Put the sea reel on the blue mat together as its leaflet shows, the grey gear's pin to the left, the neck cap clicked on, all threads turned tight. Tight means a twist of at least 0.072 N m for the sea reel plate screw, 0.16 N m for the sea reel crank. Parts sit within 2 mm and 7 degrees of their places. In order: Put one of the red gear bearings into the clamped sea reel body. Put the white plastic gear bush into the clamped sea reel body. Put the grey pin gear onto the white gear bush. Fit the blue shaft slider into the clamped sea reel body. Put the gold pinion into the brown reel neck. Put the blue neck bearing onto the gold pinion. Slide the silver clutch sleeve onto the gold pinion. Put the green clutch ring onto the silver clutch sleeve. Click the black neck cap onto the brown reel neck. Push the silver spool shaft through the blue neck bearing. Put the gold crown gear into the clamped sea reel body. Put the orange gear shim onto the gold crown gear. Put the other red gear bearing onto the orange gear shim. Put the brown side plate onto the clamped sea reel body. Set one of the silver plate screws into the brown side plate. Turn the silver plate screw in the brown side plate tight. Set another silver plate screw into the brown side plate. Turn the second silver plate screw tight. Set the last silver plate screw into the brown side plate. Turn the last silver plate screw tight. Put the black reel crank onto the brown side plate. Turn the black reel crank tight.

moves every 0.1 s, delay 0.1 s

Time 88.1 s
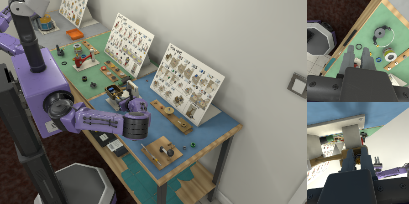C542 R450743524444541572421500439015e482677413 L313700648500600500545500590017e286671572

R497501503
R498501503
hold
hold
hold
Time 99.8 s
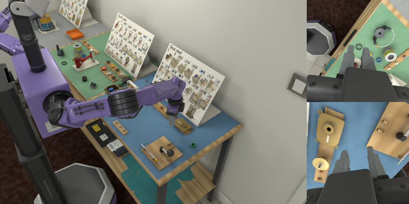C542 R529736471509600498470501405038e474650412 L313700648500600500545500590017e286671572

R559533464493486472500e504514491
R554537468495488475500e505516494
R539540476497491482500e507517499
R523537486498495490500e508516504
R510526494
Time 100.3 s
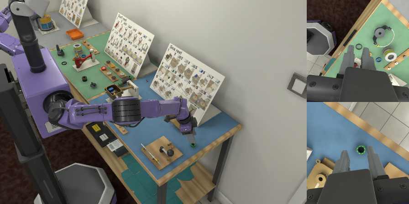C542 R549752458540591495486500401038e477657411 L313700648500600500545500590017e286671572

hold
hold
hold
hold
R501505500
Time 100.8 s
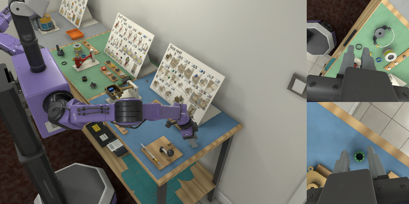C542 R550755457542591494487500401038e478658412 L313700648500600500545500590017e286671572

R501509499
R501512499
R500512499
R500509500
R500506500
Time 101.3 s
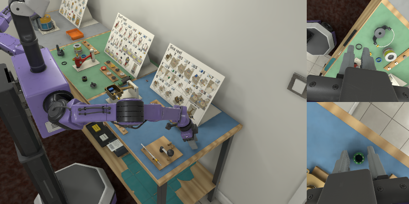C542 R550759457541591494487500401038e479660413 L313700648500600500545500590017e286671572

hold
hold
hold
R500501500500500499462
hold
hold
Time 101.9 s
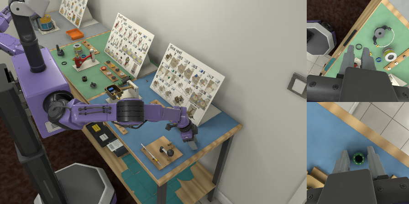C542 R550759457542591494487500401033e479660413 L313700648500600500545500590017e286671572

hold
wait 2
R496491502500500501500
R489481506501501503500
R473475516502505510500e493485495
R457477526503509517500e495486501
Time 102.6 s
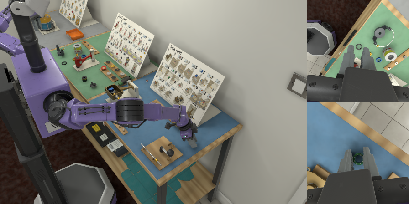C542 R549756458541591495487500401023e478658413 L313700648500600500545500590017e286671572

R445483534505513525500e498490507
R439489538507514530500e500494510
R437493539509515532500e502500508
R437495539511516532500e503504504
R436496538513516532500e503507499
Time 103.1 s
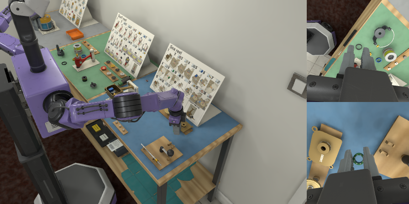C542 R523748474502600500466501406023e477655415 L313700648500600500545500590017e286671572

R436496538515516531500e502509494
R436495538516516530500e502513489
R436495538517516529500e501517484
R436495538519516528500e501521481
R436495538521516527500e500524479
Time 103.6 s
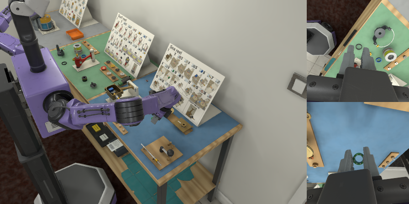C542 R498746489465591523445500416023e478659412 L313700648500600500545500590017e286671572

R437495538522516526500e499528476
R438495539523516525500
R439495540523516523500
R442496540521515520500
R452497536515511514500
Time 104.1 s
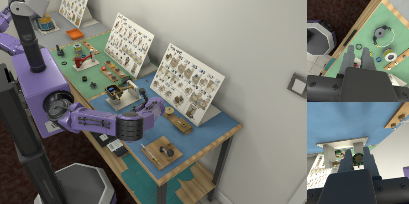C542 R467743508444555562425500433023e478674403 L313700648500600500545500590017e286671572

R465499529509506507500
R481500519
R492501509
R498501502
hold
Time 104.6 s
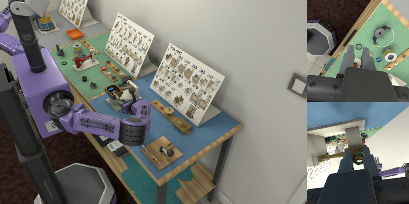C542 R455743518445543572421500439023e480678406 L313700648500600500545500590017e286671572

hold
R498502503
R496502506500500501500
R495502508
R494501508
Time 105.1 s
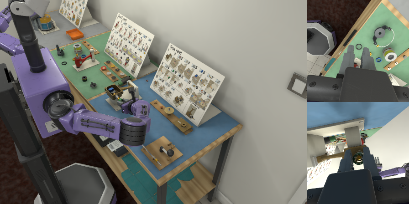C542 R454743519445542572421500439023e481678408 L313700648500600500545500590017e286671572

R494501507
R495501506
R497501505
R498501504
R498501503
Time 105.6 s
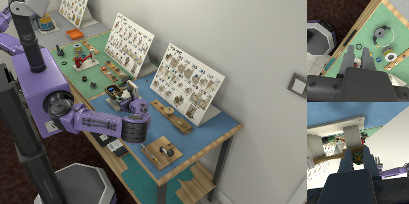C542 R452743522445542572421500439023e481678410 L313700648500600500545500590017e286671572

R498501502
R497501503
R497500504
R496500505
R497500504
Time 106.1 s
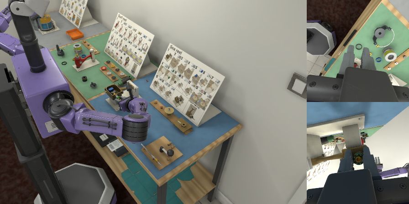C542 R451743524445542572421500439023e482678411 L313700648500600500545500590017e286671572

R497501503
R498501502
R499501502
R499501502
hold
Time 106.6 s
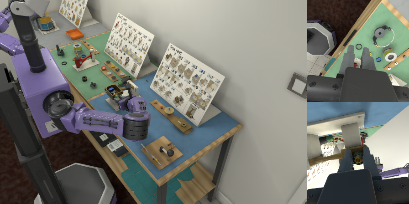C542 R450742525445542572421500439023e482678413 L313700648500600500545500590017e286671572

hold
R500501500500500500510
R500501500500500500507
hold
hold
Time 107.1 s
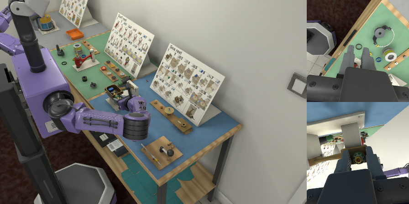C542 R449742525445542572421500439031e482678413 L313700648500600500545500590017e286671572

hold
hold
R505493494e497494491
R509483487499498499500e494487485
R511470484496491496500e493470489
R508463486492483493503e495459505
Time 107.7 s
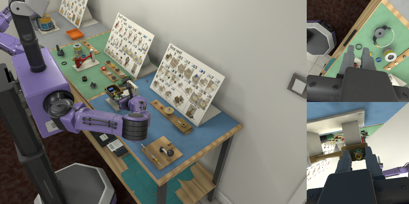C542 R451740524445542572421500439030e481677410 L313700648500600500545500590017e286671572

R498465499489476488500e499453530
R487473513487472485500
R477485524487469483500
R474491528489468482503
R472496529491468481500
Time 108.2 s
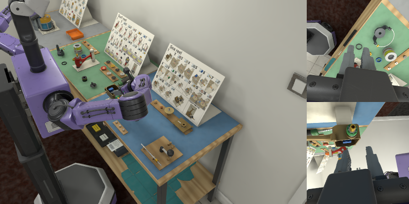C542 R449726524434562542446500416033e481658425 L313700648500600500545500590017e286671572

R472498530493468480500
R472500530496468478500e473481571
R472502531498468478503e468486566
R471504531500467477500e464489561
R470504533503466477500
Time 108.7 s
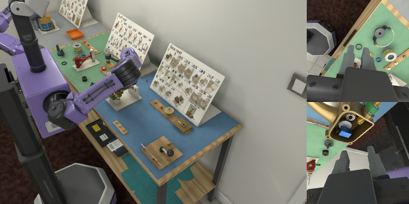C542 R436725539450586500500500400039e468648464 L313700648500600500545500590017e286671572

R469505534506464476500
R467506536509462476505
R465508538513459475500e453496539
R463510540517457475500e461503532
R462513542522455477500e480517525
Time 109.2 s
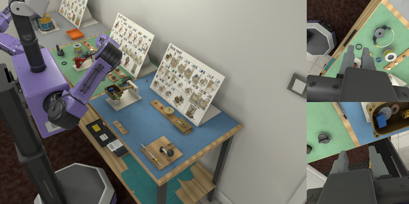C542 R421728555489599492556500417044e448646485 L313700648500600500545500590017e286671572

R462514543526453480500e497530520
R462515544529453484500e505532515
R462515545531453488503e511537511
R461517544533453493500e516539506
R461520543534452497500e520546503
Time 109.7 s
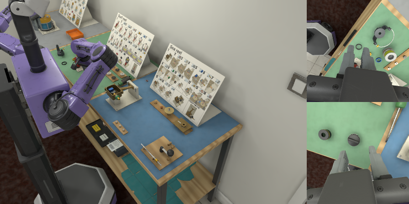C542 R404734575508594533597500476047e448661492 L313700648500600500545500590017e286671572

R463526542533455501500
R466532538529459504500
R475536527520471505500e506548502
R486534515511484504500e502542501
R495524506505494502500e502528499
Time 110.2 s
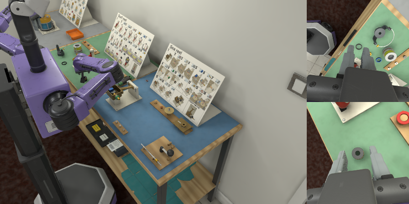C542 R389746592476573564593500535047e452682494 L313700648500600500545500590017e286671572

R499513501
hold
hold
hold
hold
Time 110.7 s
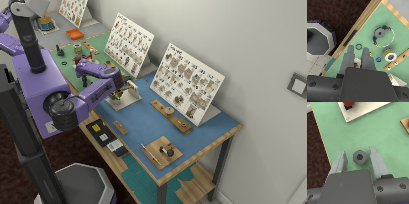C542 R388751592473571565592500538047e452686494 L313700648500600500545500590017e286671572

hold
R501505500
R501509500
R501513500e500510499
R500514499e500514499
R500513499e502516496
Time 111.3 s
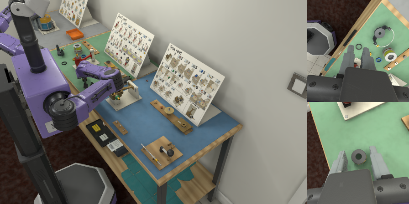C542 R388754593473571565592500538047e452690494 L313700648500600500545500590017e286671572

R500512499e501514497
R501508500e500508499
R500507500e500505499
hold
hold
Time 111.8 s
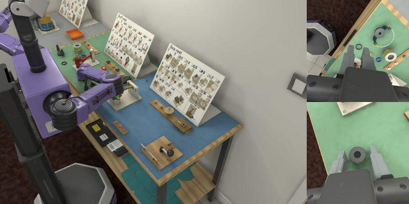C542 R388758592473571565592500538047e452694493 L313700648500600500545500590017e286671572

hold
R500501500500500500460
R500501500500500500460
R500501500500500500469
hold
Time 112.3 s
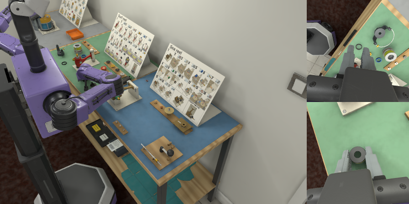C542 R388758593473571565592500538031e452694493 L313700648500600500545500590017e286671572

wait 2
R502489497499501500500
R506475494497505499500
R515459484491516498500
R523452473484529497500
R532450463477541497500e499442499
R537453457473549499500e493441498
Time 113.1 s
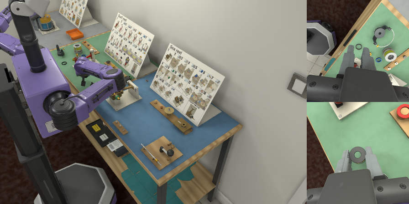C542 R394743586489579560599501516031e454678492 L313700648500600500545500590017e286671572

R541458453470552503500e492446495
R542462450470553508500e496450489
R545467448472553513500e506460482
R546473446475553517500e517468473
R548480446478552521500e528477464
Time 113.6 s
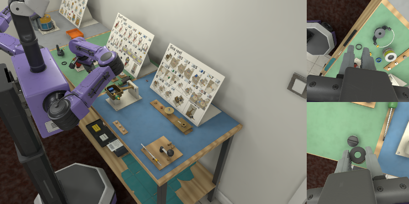C542 R410726567513596523584502446031e454661488 L313700648500600500545500590017e286671572

R547486446482551523500e536485455
R545493448486548524500e542494446
R542499451490545524500e542502440
R540504454494542524500e540508434
R538508457497540523500e536514429
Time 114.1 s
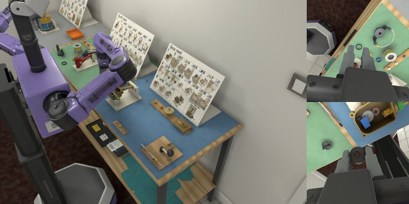C542 R432720542481598498516501401031e474656462 L313700648500600500545500590017e286671572

R535512460501539522500e530519425
R533516461503537521500e523524421
R532520463505536520500e514526420
R531523464507535518500e505528419
R529526467509535517500e497532420
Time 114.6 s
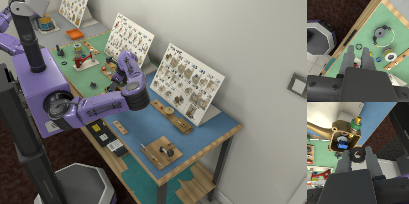C542 R448726525455587522458501409031e483667427 L313700648500600500545500590017e286671572

R527529469510534515500e489533424
R523531475510528512500
R517531482508521508500
R504524499505512504500
R494515511502507502500
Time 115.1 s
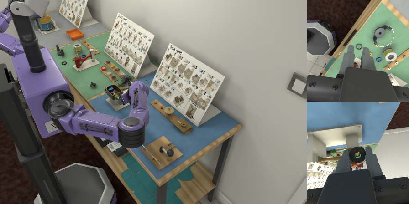C542 R458739513456572554423500436031e478679402 L313700648500600500545500590017e286671572

R490507514
R494503508
hold
hold
hold
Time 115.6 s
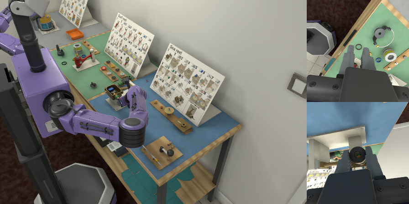C542 R456741517457571556420500439031e480679405 L313700648500600500545500590017e286671572

R498501503
R496501507
R493501509
R493501509
R493501508e503499508
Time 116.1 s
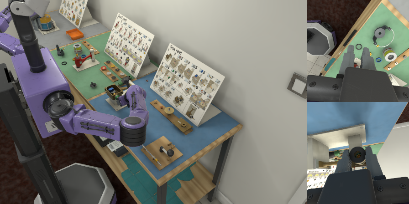C542 R455741519457571556420500439031e480678407 L313700648500600500545500590017e286671572

R494501508e503499507
R495501507e502500506
R495501506e502498505
R495501506e501499506
R496499506
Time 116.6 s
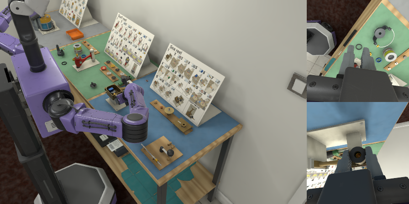C542 R452741522457571556420500439031e482678411 L313700648500600500545500590017e286671572

R497501504
R498498503
R498500502
R498501502
R498501503
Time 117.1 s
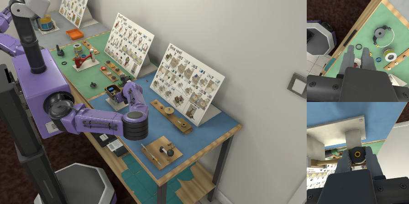C542 R450741524457571556420500439031e482677414 L313700648500600500545500590017e286672572

R498501503
R497501503
R497501504
R496501504
R497501504
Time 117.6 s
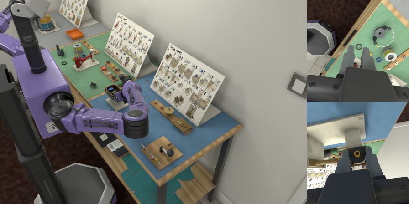C542 R449741525457571556420500439031e483677415 L313700648500600500545500590017e286672572

R496501505
R495501506
hold
R496501505
R498501503
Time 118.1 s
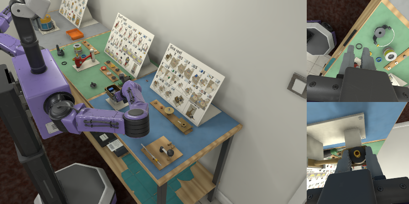C542 R449741526457571556421500439031e483676416 L314699647500600500545500589017e287672573

R499501501
R501501499
R502501498
hold
hold
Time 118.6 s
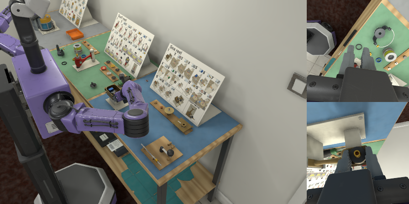C542 R449741526457571556421500439031e483677415 L313700648500600500544500590017e286672572

R502501498
L502501500
hold
R500501499
hold
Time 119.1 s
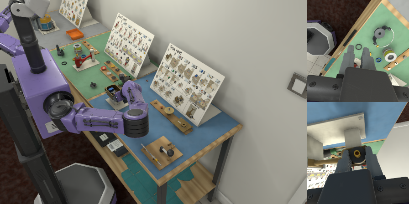C542 R449741526457571556421500439031e483677415 L313700648500600500545500590017e286672573

hold
hold
R500501500500500500500
hold
hold
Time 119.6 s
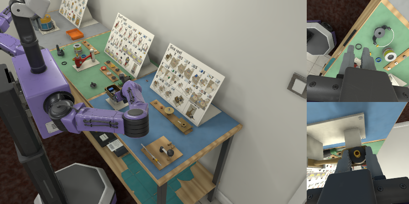C542 R449741526457571556421500439031e483677416 L314700648500600500545500589017e287672573

hold
R500501500500500500510
R500501499500500500508
hold
hold
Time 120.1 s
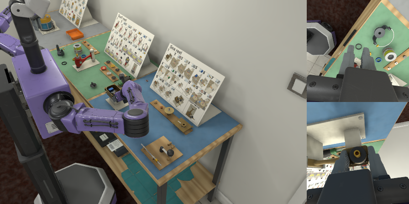C542 R449741525457571556421500439039e483676415 L314700648500600500545500590017e287672573

R500501500
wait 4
R505493493
R512485483
R522477467499500499500
R529477453498500498496e479497449
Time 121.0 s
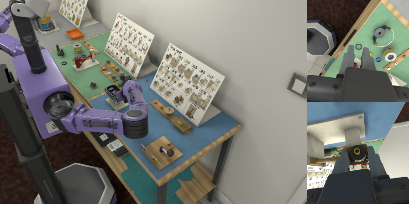C542 R452737522457571556421500439039e480675409 L314700648500600500545500590017e287672573

R533481443497500497500e473503444
R534487439496500497495e469508444
R535492437495500497500e467511450
R535496436495499497497
R536500436495499497500
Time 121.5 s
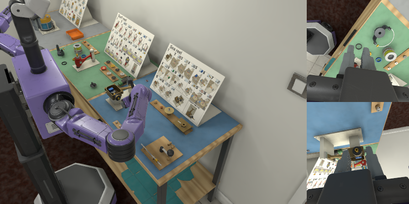C542 R465730499460575553420501440032e470678389 L314700648500600500545500590017e287672573

R535503436495499497500
R535506436494500497500
R535509436494500497497
R535512436494500497500
R535515436495500497500
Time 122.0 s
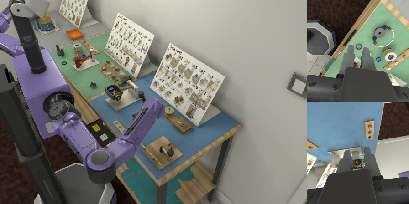C542 R482731468465581547420501440026e452686372 L314700648500600500545500590017e287672573

R535518437495500497500
R534521438495500497500
R533527440495499497500
R530532445495499497500
R522536461
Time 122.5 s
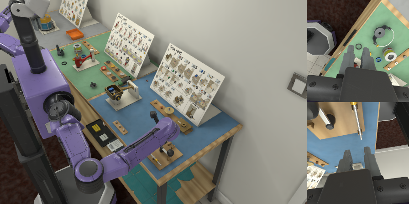C542 R497739440468585542420501439026e446689369 L314700648500600500545500590017e287672573

R513535477
R505526490
hold
L499501500
hold
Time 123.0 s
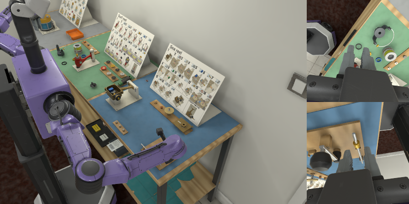C542 R502750432469586540421500439026e447689369 L314700648500600500545500590017e287672573

hold
R500505500
R500509501
R500513501
R500513500
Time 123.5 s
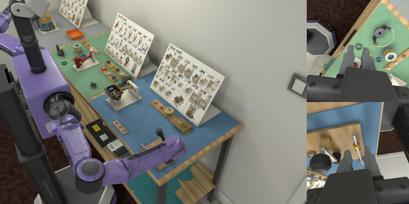C542 R502752432469586540421500439026e447689369 L313700648500600500545500590017e287672573

R500512500
R500511500
R500509500
R501506500
R501504500
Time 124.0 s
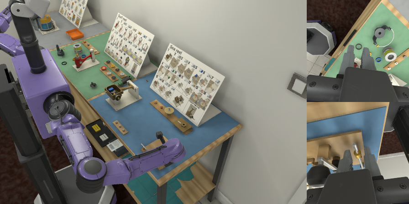C542 R502756432469586540421500439026e448689370 L313700648500600500545500590017e287672573

hold
hold
hold
R500501500500501500474
hold
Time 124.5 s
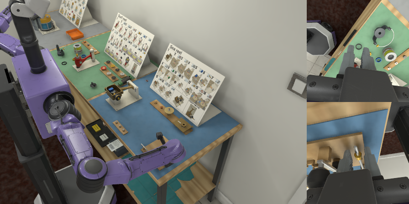C542 R502757432469586540421500439019e448689370 L313700648500600500545500590017e287672573

hold
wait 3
R499490502
R498479505
R493470517
R486471530
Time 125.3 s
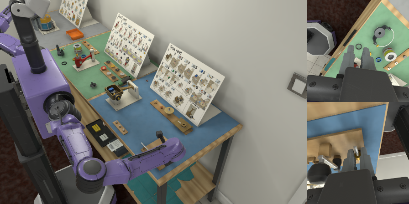C542 R502752433470586540420500440013e447689369 L314700648500600500545500590017e287672573

R479475547
R475481558
R472488565
R470493568
R469497569
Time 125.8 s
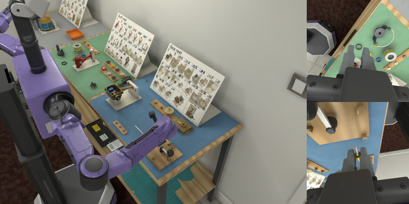C542 R492742456470587539420500440013e454686373 L313700648500600500545500590017e287672573

R468499570
R468500569
R468500566e535484538
R471500556e529488535
R475500543501500500500
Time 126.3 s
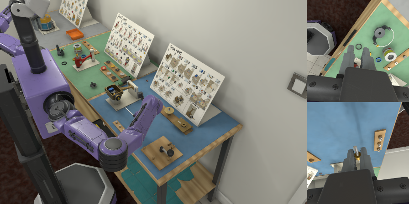C542 R478741487470587539420499440013e470678388 L313700648500600500545500590017e287672573

R484500525
hold
hold
hold
hold
